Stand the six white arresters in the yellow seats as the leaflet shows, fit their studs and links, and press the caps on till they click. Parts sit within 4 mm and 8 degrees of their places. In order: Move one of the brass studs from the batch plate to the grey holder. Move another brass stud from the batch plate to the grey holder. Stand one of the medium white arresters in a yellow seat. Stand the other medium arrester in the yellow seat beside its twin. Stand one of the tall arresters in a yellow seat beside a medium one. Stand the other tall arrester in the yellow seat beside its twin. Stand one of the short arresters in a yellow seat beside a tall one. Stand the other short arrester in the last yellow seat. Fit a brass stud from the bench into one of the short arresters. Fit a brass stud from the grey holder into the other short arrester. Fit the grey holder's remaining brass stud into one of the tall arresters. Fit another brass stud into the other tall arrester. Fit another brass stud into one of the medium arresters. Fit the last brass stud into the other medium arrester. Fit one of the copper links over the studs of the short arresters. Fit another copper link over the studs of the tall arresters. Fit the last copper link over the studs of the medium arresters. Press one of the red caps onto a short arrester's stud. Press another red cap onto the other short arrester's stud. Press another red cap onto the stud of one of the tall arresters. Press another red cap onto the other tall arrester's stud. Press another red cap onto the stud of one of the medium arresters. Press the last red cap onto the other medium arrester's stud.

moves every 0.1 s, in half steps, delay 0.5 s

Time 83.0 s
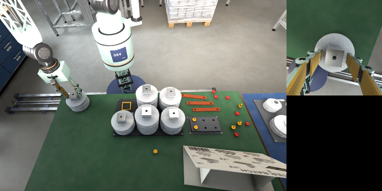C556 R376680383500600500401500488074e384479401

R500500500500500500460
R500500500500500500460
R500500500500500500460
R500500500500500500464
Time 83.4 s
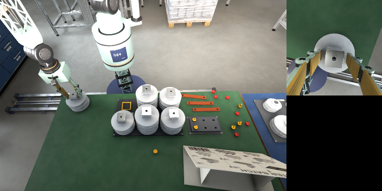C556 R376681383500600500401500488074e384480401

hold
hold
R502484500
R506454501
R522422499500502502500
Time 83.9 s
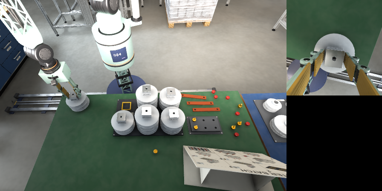C556 R376681383500600500401500488053e384480401

R546398496
R572408492500502500500
R590426492500504500500
R603448492
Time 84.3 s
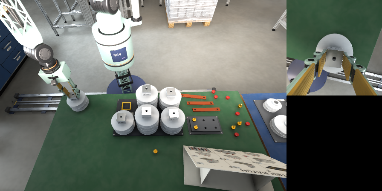C556 R376680383500600500401500488044e384479401

R611456492498502498500
R613460493498502498500
R613464493499504496500
R613464491
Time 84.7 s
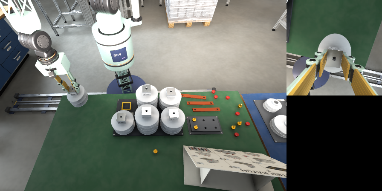C556 R385663383500600501401500490040e397465413

R613464491501502496500
R615464491497502497500
R615464491497504497500
R613476493
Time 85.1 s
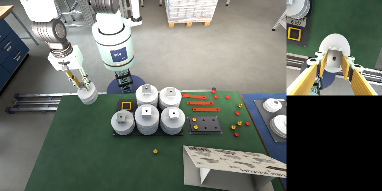C556 R407655381498600499400498492038e416458419

R613494491501502494500
R601528492499502494500
R576560493499504494500
R549580497
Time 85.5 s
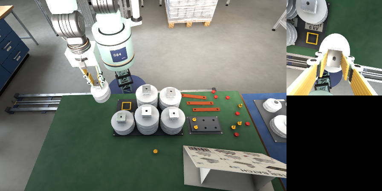C556 R430648379498600500400498495037e432454424

R522582499
R506568501503502497500
R500554500
R498536500
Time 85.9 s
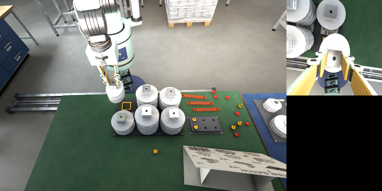C556 R453648378498600500400498497037e446455424

R500522500
R500508500
R500498502
hold
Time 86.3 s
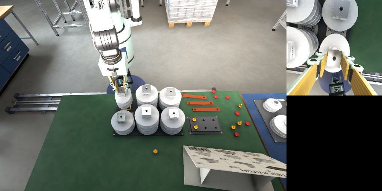C556 R459666377500600500400500499037e453467407

hold
R500508500
R500520500
R500524500500502500500
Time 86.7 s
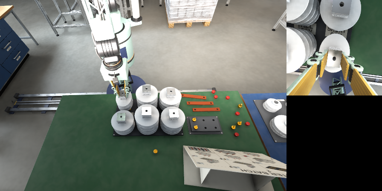C556 R459672377500600500400500499037e454472401

R500514502
R500508500
R500508500
hold
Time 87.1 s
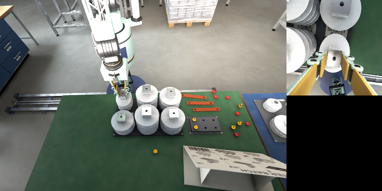C556 R459673377500600500400500499037e454473400

R500500500
hold
hold
R500494500
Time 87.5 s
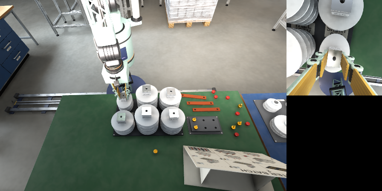C556 R459678377500600500400500500037e455477396

hold
hold
hold
R500500500500500500527
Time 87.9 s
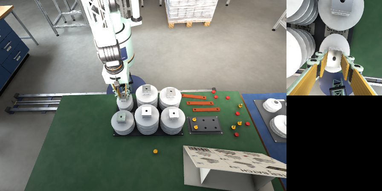C556 R459678377500600500400500500037e455477395

hold
hold
hold
hold
hold
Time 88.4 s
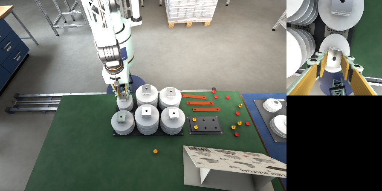C556 R459678377500600500400500500037e455477395

R500490500
R500462500
R505434493
R517414474
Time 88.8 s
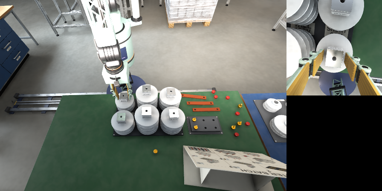C556 R459678377500600500400500500064e455477395

R530416450
R542426431
R552442419
R557456407
R561466405
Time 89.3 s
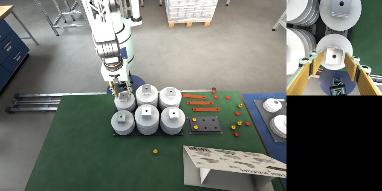C556 R459671377500600500400500500064e454471402

R560478403
R562490400
R564502400
R562516402
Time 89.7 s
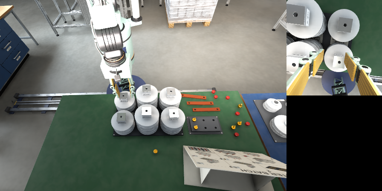C556 R467655364500600500400500500064e455464412

R559532407
R556550412
R552572419
R544584429
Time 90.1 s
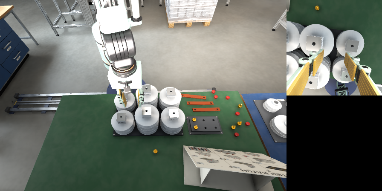C556 R480650345499600501400499500064e461468408

R541592434
R538594440
R537592445
R534588449
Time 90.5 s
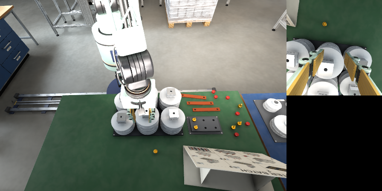C556 R492655325499600502400499500064e468480396

R526574459
R518558471
R510540481
R505526493
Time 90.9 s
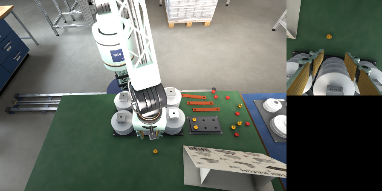C556 R500673312499600503400499500064e475498382

hold
hold
hold
R500502500
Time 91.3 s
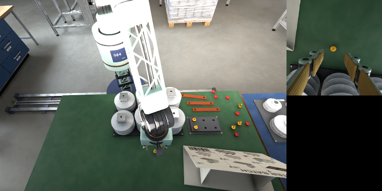C556 R506688303499600502400499500064e480513373

hold
R500502500500498500478
R500524500
R502554500
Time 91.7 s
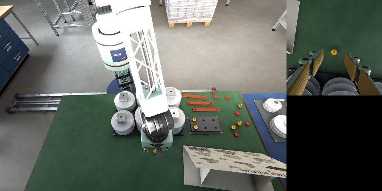C556 R506691302500600500400500500064e481515372

R502568500
R500554500
R500528500
hold
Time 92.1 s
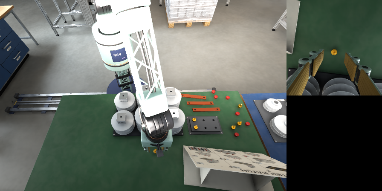C556 R506692302500600500400500499061e481515372

R500500500
hold
R500500500500500500460
R500500500500500500460
